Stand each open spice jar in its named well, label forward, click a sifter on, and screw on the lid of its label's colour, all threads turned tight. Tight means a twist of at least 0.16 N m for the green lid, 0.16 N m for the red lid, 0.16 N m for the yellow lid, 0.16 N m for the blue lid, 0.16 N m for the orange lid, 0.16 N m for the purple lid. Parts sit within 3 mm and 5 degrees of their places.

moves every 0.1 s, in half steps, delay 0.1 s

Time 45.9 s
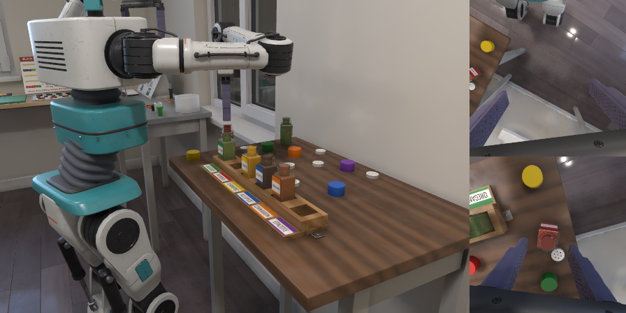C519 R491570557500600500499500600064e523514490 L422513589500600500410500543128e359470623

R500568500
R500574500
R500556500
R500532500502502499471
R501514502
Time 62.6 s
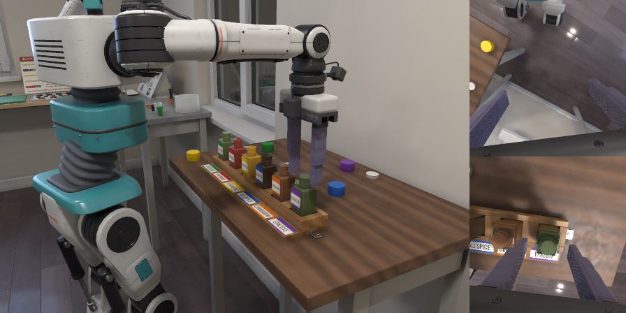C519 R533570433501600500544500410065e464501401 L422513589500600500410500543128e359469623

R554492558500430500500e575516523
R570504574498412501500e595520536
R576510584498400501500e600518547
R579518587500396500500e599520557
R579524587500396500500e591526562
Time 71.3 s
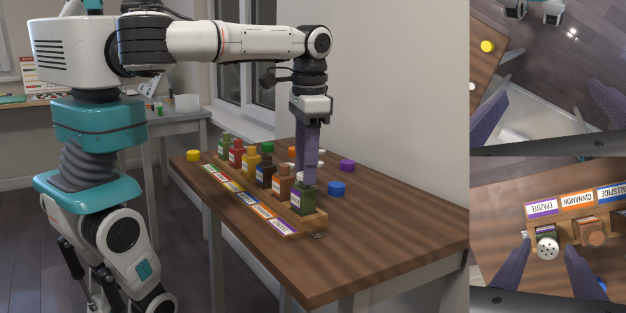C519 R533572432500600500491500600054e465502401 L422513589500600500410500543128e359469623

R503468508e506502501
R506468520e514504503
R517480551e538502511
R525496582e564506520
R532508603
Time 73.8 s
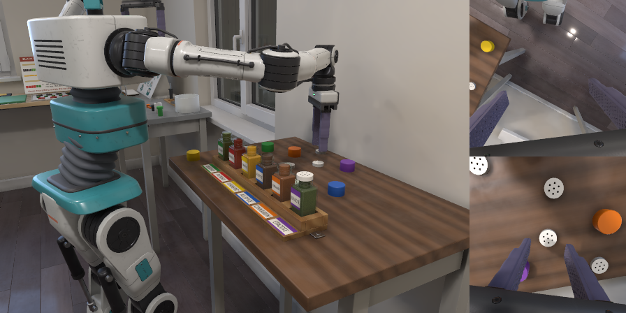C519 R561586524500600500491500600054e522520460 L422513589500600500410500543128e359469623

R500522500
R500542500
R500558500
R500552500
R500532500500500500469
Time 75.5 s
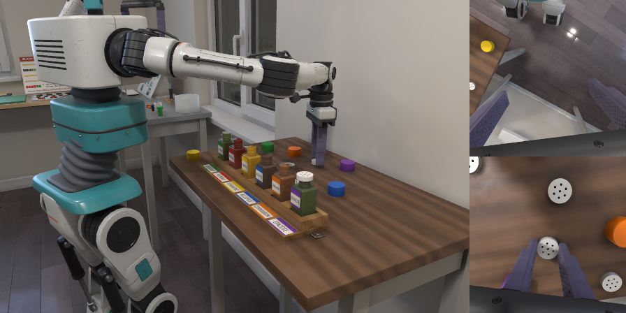C519 R559596521500600500489500599033e521522456 L422513589500600500410500543128e359469623

R448436391501484502500
R442434382499484503500
R441434381498484504500
R441434381499484503500
R441438381499484503500e408462410
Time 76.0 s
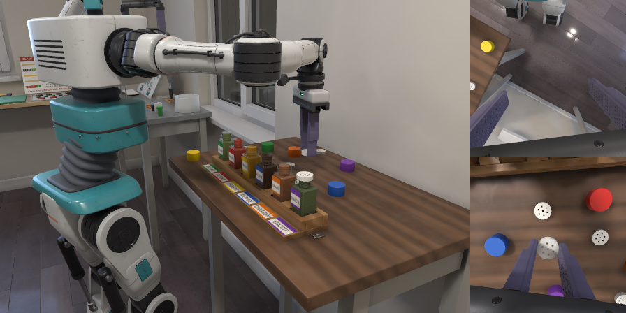C519 R545578491501600501476500597033e506511426 L422513589500600500410500543128e359469623

R442450382498484501500e401474422
R443466384498484501500
R447484389499484503500
R454498404499486503500
R467510435498490501500
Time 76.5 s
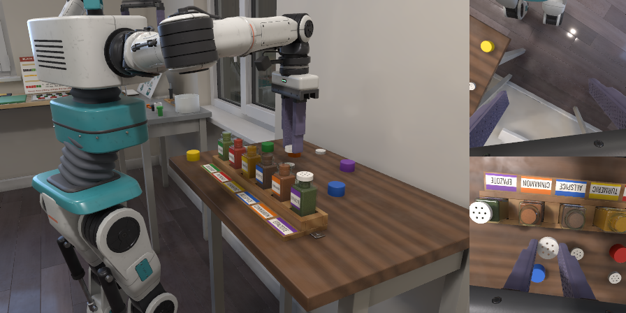C519 R530566459501600501461500592033e477502405 L422513589500600500410500543128e359469623

R484518468498496501500
R494514487
hold
R502500499
hold
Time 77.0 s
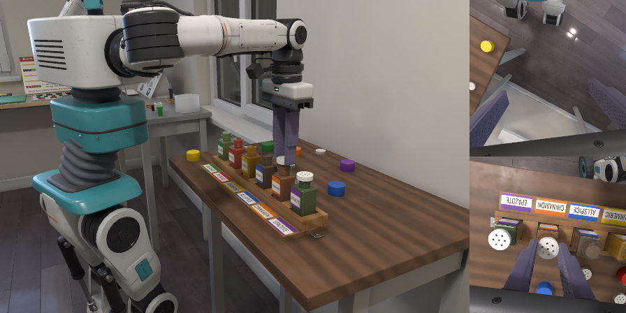C519 R525569450500600500457500590033e467501401 L422513589500600500410500543128e359469623

hold
R500502500
R502504499
R501506497
R500508500
R500508500
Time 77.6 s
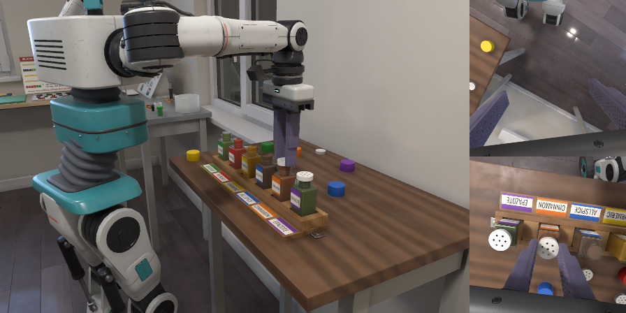C519 R525570450500600500457500590033e467501401 L422513589500600500410500543128e359469623

R500508500
hold
hold
hold
R500510500
R500522500e503508501
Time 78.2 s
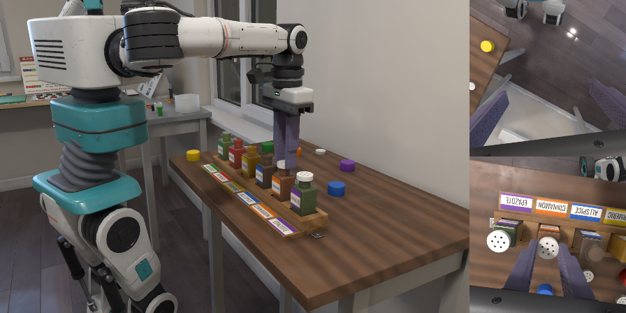C519 R525571450500600500457500590033e467501401 L422513589500600500410500543128e359469623

R500528500
R500536500
hold
hold
hold
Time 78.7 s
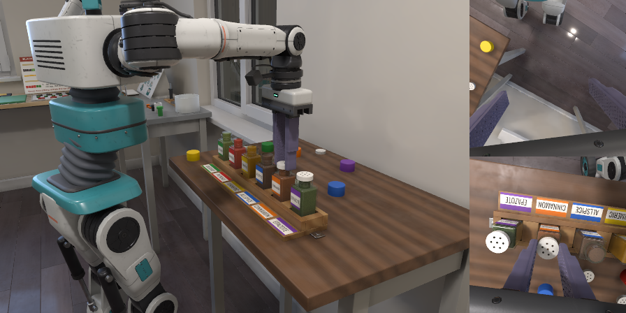C519 R525572450501600500457500590033e467501401 L421513589500600500410500543128e359469623

hold
R500526500
R500516500
R500508500
R500502500501500502521
R500500500
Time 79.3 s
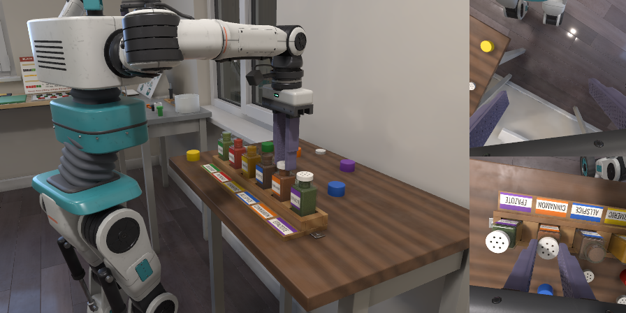C519 R525572450501600500457500590033e467501401 L422513589500600500410500543128e359469623

hold
hold
hold
hold
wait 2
R500488500
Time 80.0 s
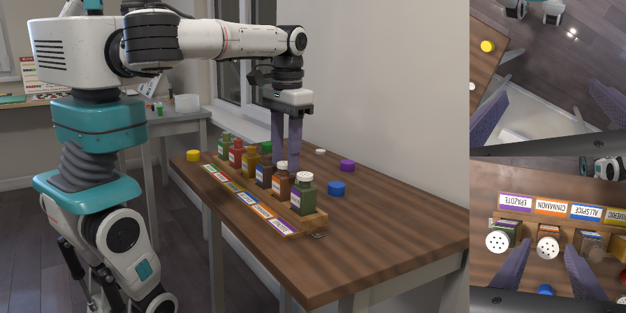C519 R525572450500600501457500590054e467501401 L422513589500600500410500543128e359469623

R500476500
R502470506
R506470520
R514484551
R524504580e579516529
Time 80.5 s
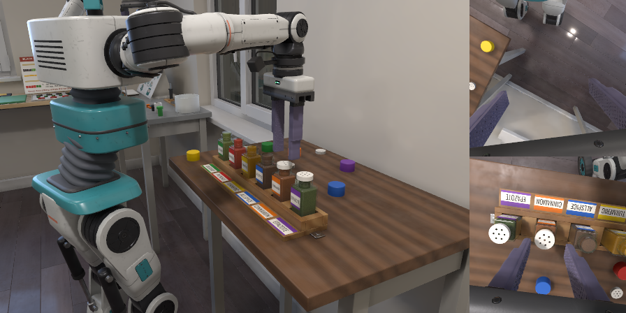C519 R526565453500600501457500591054e469501402 L422513589500600500410500543128e359469623

R531534602
R535560611
R530578605
R525580593
R518558564
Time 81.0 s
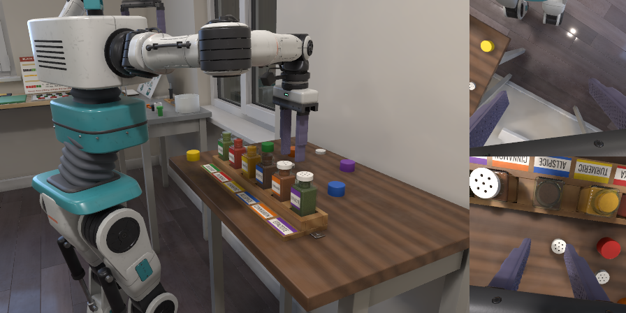C519 R534579481499600500457500590054e494506415 L422513589500600500410500543128e359469623

R512532533
R505514511
hold
hold
hold
R500510500
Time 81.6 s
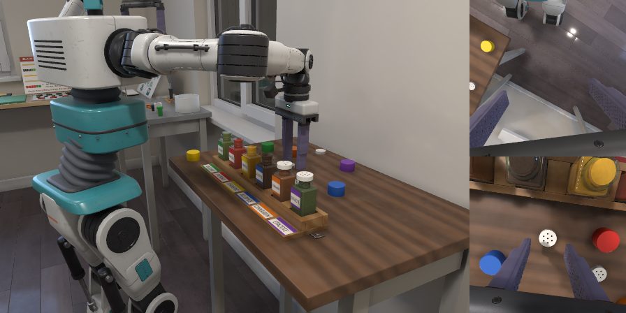C519 R536586488500600500457500590054e502509421 L422513589500600500410500543128e359469623

R500522500
R499544498
R500560500
R500550500
R500530500500500500469
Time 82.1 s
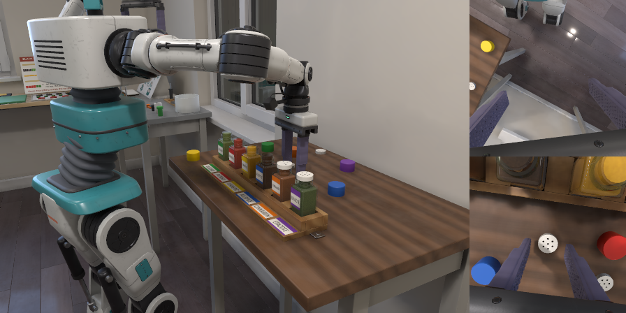C519 R536595488500600500457500590054e503510422 L422513589500600500410500543128e359469623

R500516500
hold
hold
R500500500
hold
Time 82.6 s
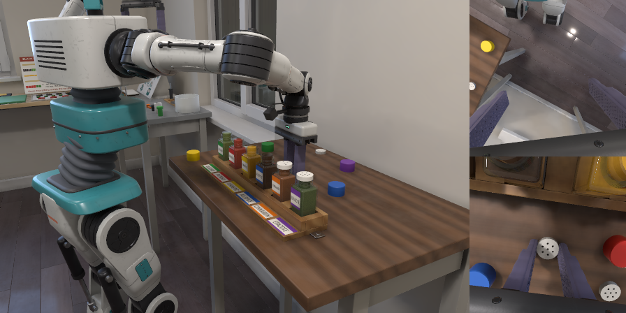C519 R536599488500600500457500590033e504511423 L422513589500600500410500543128e359469623

hold
R500492500
R499478498
R497450499
R495424496
R481404482
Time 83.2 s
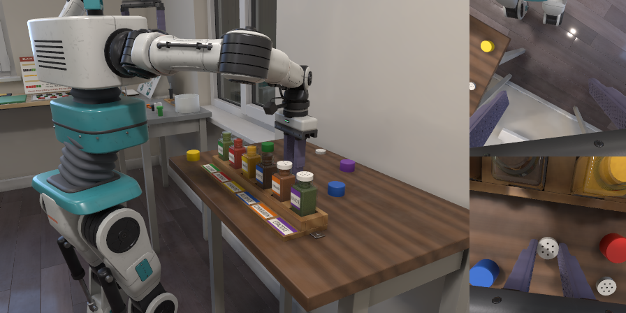C519 R536593488500600501457500590033e502510422 L422513589500600500410500543128e359469623

R465398465498500501500
R449404447e442484452
R438418435e426486446
R438454435e421486449
R444490444e425486458
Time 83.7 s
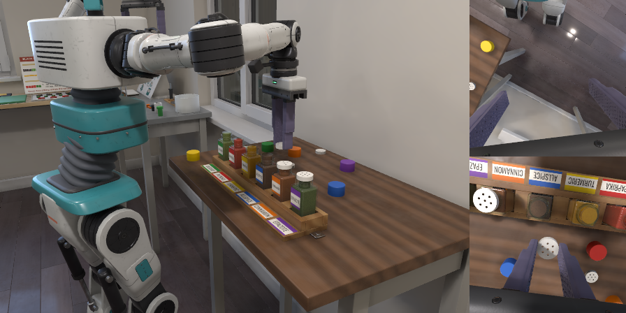C519 R524566475501600500457500590033e484504408 L422513589500600500410500543128e359469623

R462512460e448494475
R481520479
R493516493
R499506498500498500500
hold
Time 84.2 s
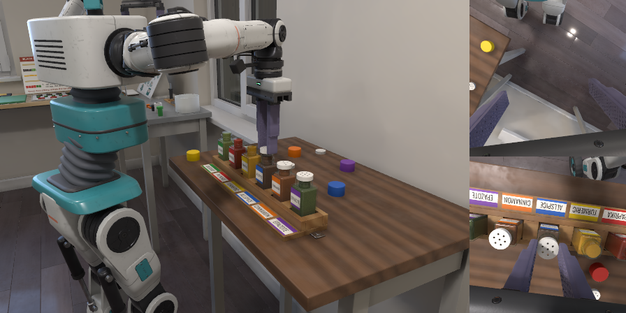C519 R517569467500600500457500590033e476503404 L422513589500600500410500543128e359469623

hold
R501502502
R503506501
R502508499
R500508500
